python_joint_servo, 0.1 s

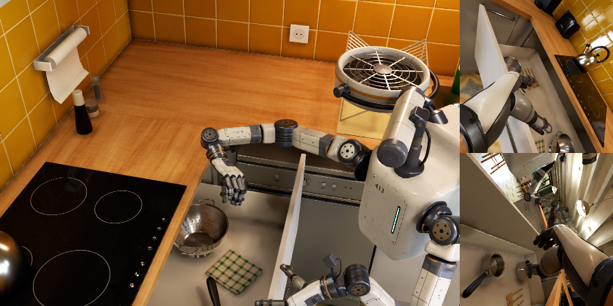R joints 42 74 -35 60 -38 103 54, 392 -364 970, 37 49 -79, -32 86 39, 45, tips 15 17 124, 21 77 126, 4 77 125, -12 77 121, -28 79 110. L joints 30 19 -17 121 37 -76 96, 504 26 1035, 26 -91 -32, -87 -36 32, 96, tips 15 12 123, 21 -106 124, 4 -106 125, -13 -107 122, -28 -104 102. Torso joints 543. Camera 1048 718 2176, -40 -67 -62, -86 51 0
right.servo_j([0.728, 1.290, -0.606, 1.051, -0.665, 1.798, 0.945])
right.gripper.move(0.045)
right.move_thumb(0.015, 0.017, 0.124)
right.move_index(0.021, 0.077, 0.126)
right.move_middle(0.004, 0.077, 0.125)
right.move_ring(-0.012, 0.077, 0.121)
right.move_little(-0.028, 0.079, 0.110)
left.servo_j([0.523, 0.337, -0.290, 2.106, 0.642, -1.329, 1.680])
left.gripper.move(0.096)
left.move_thumb(0.015, 0.012, 0.123)
left.move_index(0.021, -0.106, 0.124)
left.move_middle(0.004, -0.106, 0.125)
left.move_ring(-0.013, -0.107, 0.122)
left.move_little(-0.028, -0.104, 0.102)
torso.move(0.543)

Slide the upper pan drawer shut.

right.servo_j([0.662, 1.273, -0.501, 1.061, -0.689, 1.811, 0.968])
right.move_index(0.021, 0.076, 0.126)
right.move_ring(-0.012, 0.078, 0.121)
right.move_little(-0.027, 0.078, 0.110)
left.servo_j([0.528, 0.337, -0.289, 2.107, 0.643, -1.334, 1.682])
torso.move(0.542)
